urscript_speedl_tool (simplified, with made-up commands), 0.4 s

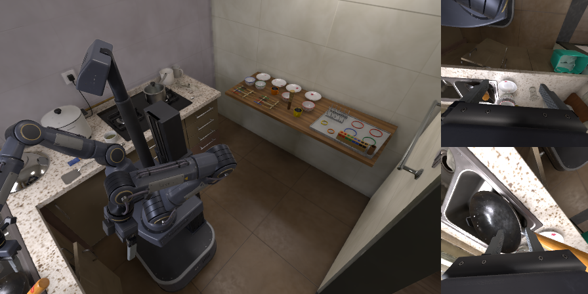R -773 855 263, -10 96 -26, 99 12 9, 46. L -331 707 291, -24 94 -24, 71 0 -70, 110. Base. Camera 1782, -2 72 70, 100 3 0

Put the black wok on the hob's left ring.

right: speedl(in_tool([-0.001, 0.010, 0.095, -0.01, -0.22, -0.61]), a=5)
right: rq_move(148)
left: speedl(in_tool([0.000, 0.000, 0.000, 0.00, 0.00, 0.00]), a=5)
left: rq_move(0)
set_base([0.000, 0.000, 0.000])
